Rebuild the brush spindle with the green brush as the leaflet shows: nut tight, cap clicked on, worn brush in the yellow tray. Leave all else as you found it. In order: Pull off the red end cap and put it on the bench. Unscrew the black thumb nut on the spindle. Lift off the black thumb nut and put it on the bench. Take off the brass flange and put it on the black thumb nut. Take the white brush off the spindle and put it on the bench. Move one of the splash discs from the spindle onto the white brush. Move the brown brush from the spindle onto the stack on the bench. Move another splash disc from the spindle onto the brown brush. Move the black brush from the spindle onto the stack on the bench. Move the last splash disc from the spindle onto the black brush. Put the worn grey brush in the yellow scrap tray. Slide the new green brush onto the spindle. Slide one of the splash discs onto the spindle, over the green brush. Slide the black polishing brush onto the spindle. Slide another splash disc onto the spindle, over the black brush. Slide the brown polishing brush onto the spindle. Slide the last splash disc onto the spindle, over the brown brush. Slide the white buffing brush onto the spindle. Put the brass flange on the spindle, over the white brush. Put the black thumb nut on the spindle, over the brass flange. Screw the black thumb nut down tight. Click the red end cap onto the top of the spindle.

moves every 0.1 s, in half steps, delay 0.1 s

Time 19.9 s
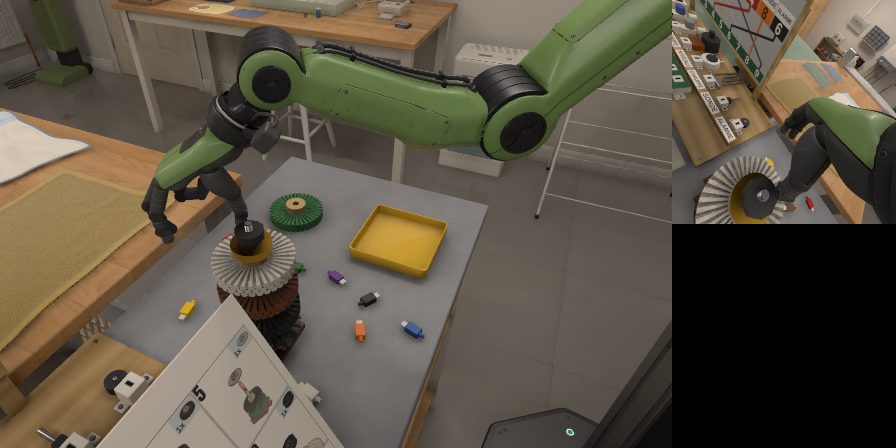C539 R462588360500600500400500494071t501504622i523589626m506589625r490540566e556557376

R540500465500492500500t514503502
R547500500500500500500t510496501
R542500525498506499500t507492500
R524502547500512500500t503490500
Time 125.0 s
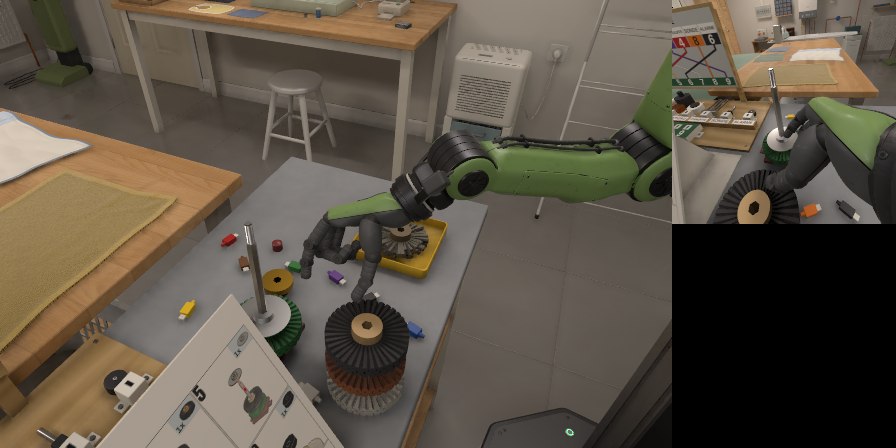C539 R505606354466577446414498551042t515508625i515585626m507544574r490540566e612581387

R550504443492494504500
R529514466495496502500
R512522483
R503518492
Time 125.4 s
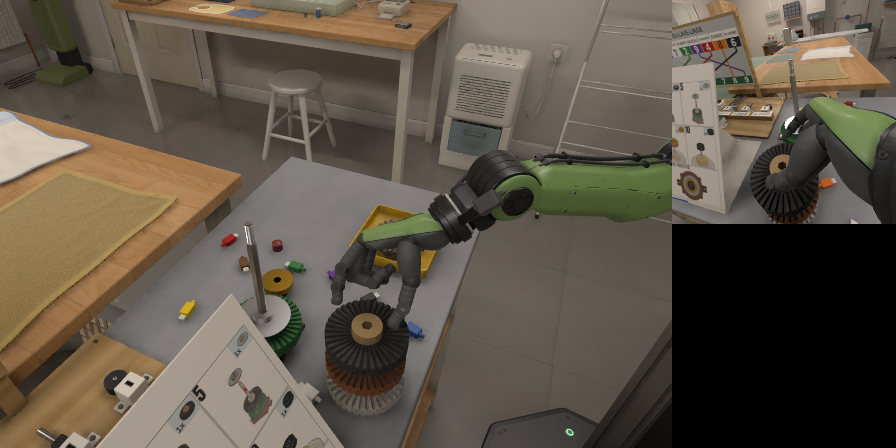C539 R514607345466573441412497547042t515508625i515585626m507544574r490540566e624580377

hold
hold
hold
R499504497506496496500t500503500i500496500
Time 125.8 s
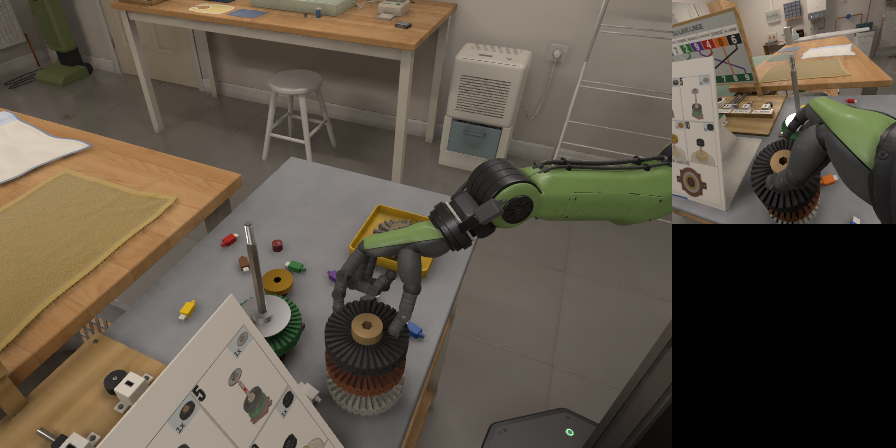C539 R514609344466573441412497547042t515508625i515585626m507544574r490540566e625580376

R499510497513490492500t500504500
R499512497513490492500i500496500
R498512499510492495500t500503500i500495500
R500512500t500503500i500495500
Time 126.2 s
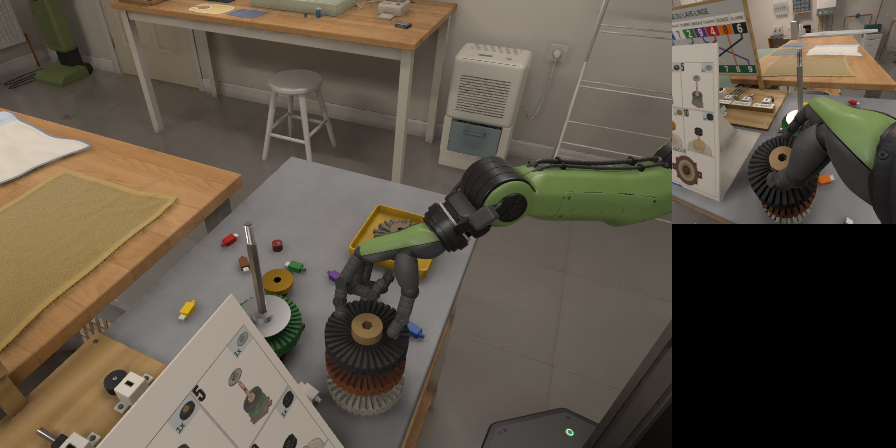C539 R514611344473579445409498542036t515511625i515581626m507544574r490540566e622580376

R503512499t500503500i500495500
R503508499t501503500i500495500
Rt501504500i500495500
Rt500504500i500494500
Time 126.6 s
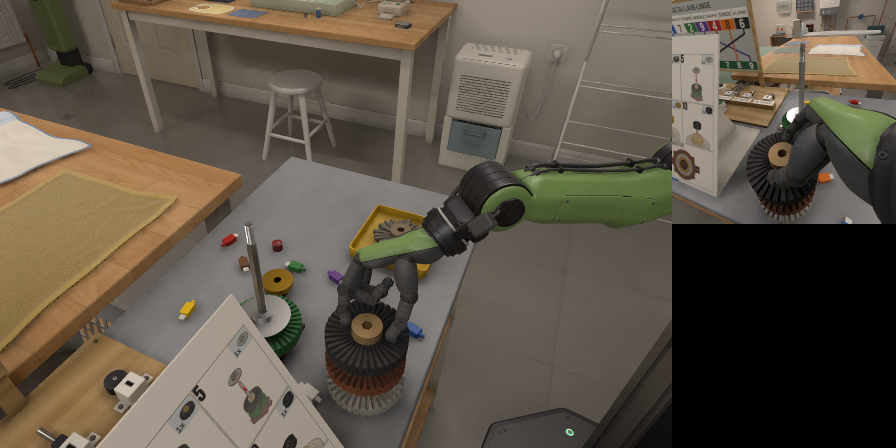C539 R514613344473580446409497541029t515515625i515574626m507544574r490540566e622580376

Rt500504500i500494500
Rt500505500i500494500
Rt500505500i500499500
Rt500503499i500496499
Rt500508499i501490498m500500499r500500498
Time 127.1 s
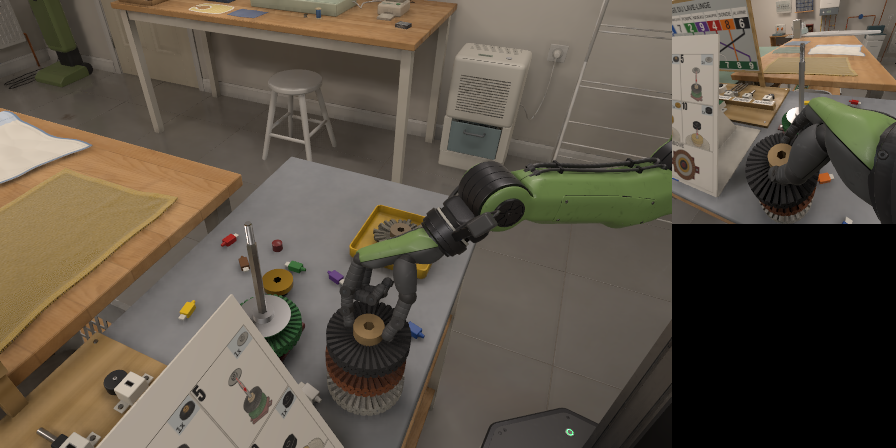C539 R514613344473580446409497541023t515519625i515570626m507544574r490540566e622580376

Rt501512497i502485496m500500497r500500497
Rt501513497
Rt501515497i502486496m500500497r500500497
R500498500m500500497r500500497
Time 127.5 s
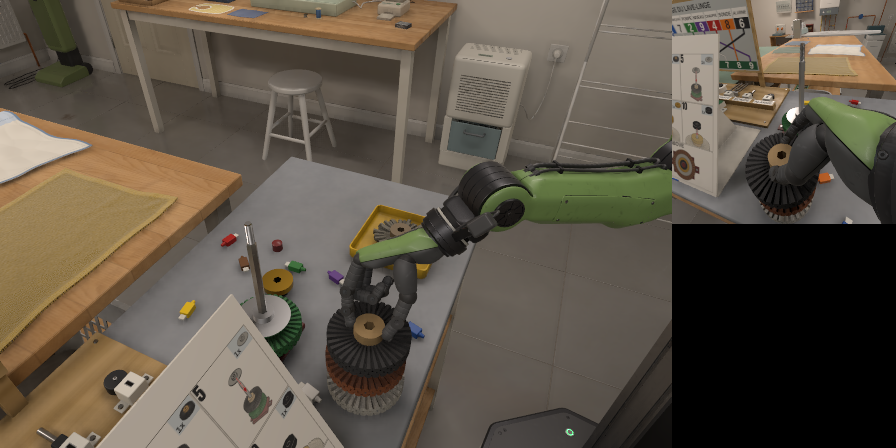C539 R514613344473580446409497541022t515519624i516568625m507544571r490540563e622580376

R500494500m500500497
R500484500t501514498m500500497r500500497
R500472500
R500448500m500500497r500501497
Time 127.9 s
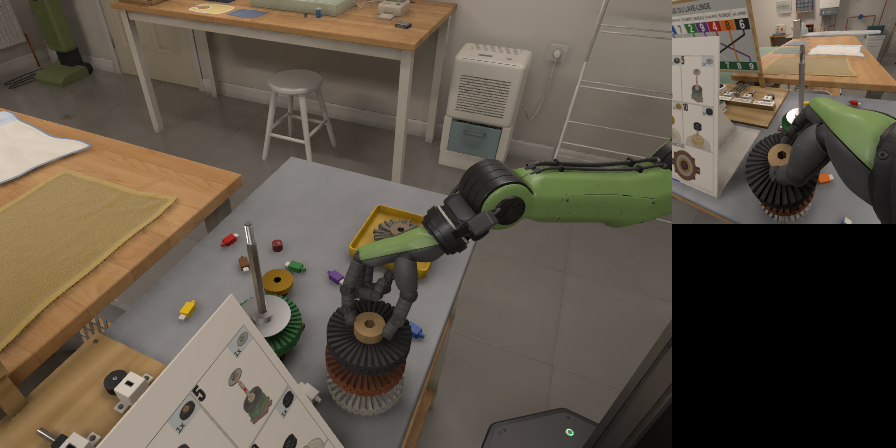C539 R514612344473580446409497541022t515519624i516568625m507544568r490540560e622580376

R497424501
R490406505i501487497m500500497r500501498
R478396509
R460396516501504498500
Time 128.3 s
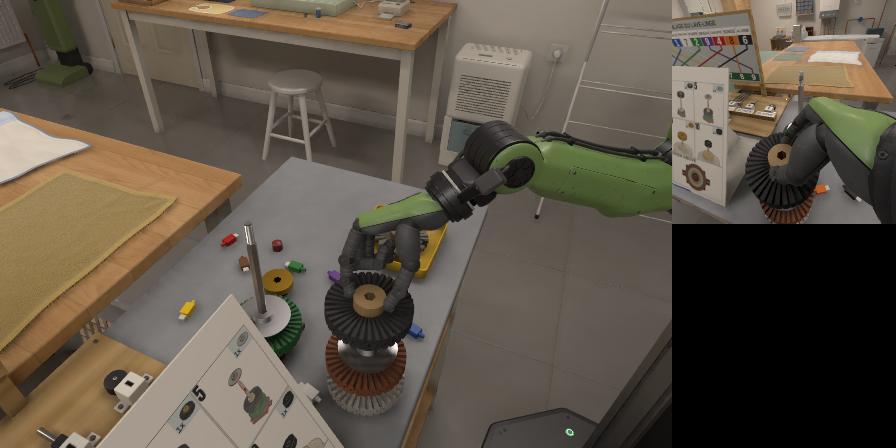C539 R513597345473580446409497541022t515519624i515568625m507544564r490542557e619581375

R443404524501508498500t502515497m500501499r500502499
R427418532501512498500
R417430536501516498500
R416444538500518500500
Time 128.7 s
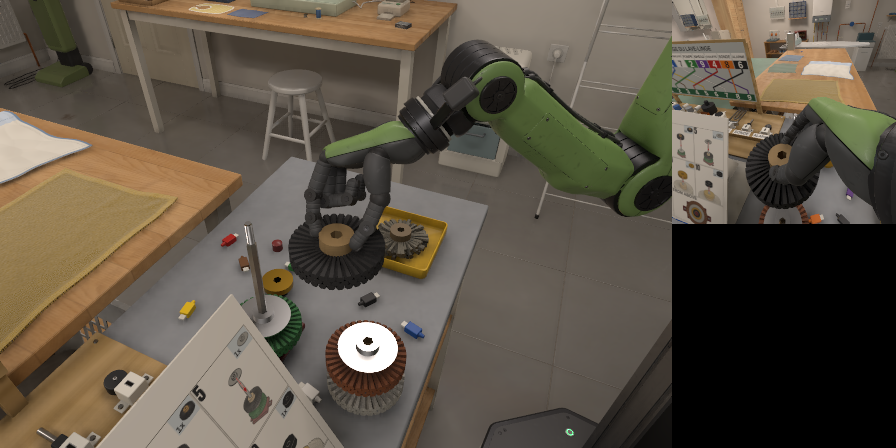C539 R502577349471580448411498546022t515520624i515568626m507545563r490543556e599579378

R421460538500516500500
R428482536500514500500
R435500532500512500500
R451516525500508500500
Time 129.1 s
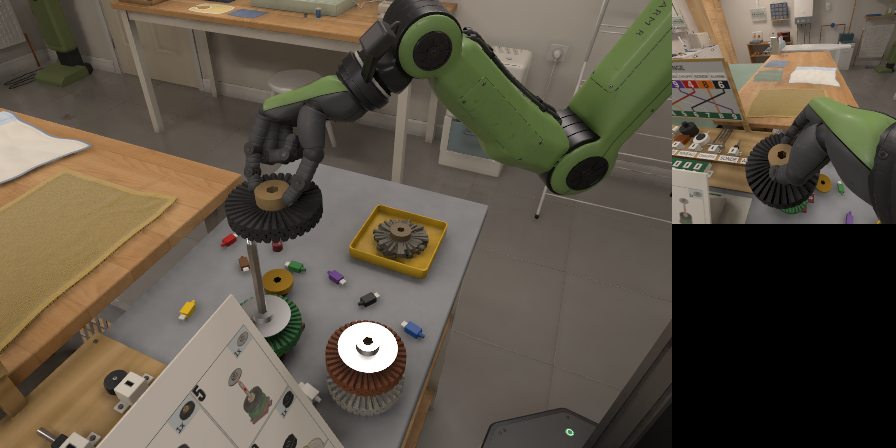C539 R485568357466580451417499556022t515520624i515568626m507545563r490544555e580574383

R469524516
R486526510
R496520505
R501512503499500502500
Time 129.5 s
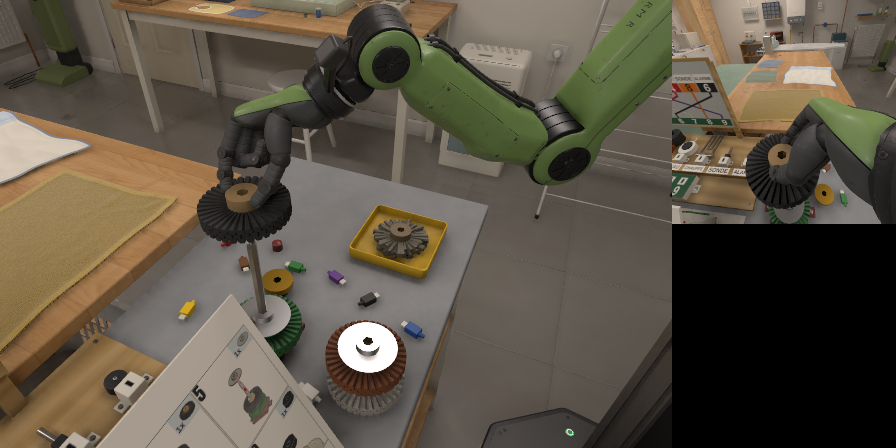C539 R477573361464580452419499559022t515520624i515568626m507545563r490544555e577572385

hold
hold
hold
R500508500t501514497i503485496
